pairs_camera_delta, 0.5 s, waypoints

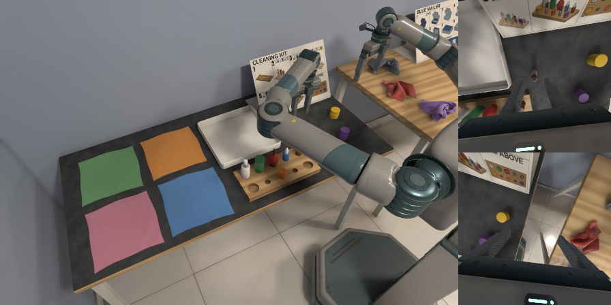R 648 -374 1389, 4 67 75, 83 -44 35, 128. L 314 -180 1313, 4 67 74, 90 -34 26, 53. Base. Camera 1810, -4 -66 -75

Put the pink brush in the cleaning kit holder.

R: position x=+0 y=+0 z=+0 rotation rx=+0.1 ry=+0.0 rz=+0.0 | L: position x=+3 y=+68 z=+76 rotation rx=+0.2 ry=+0.0 rz=+0.0
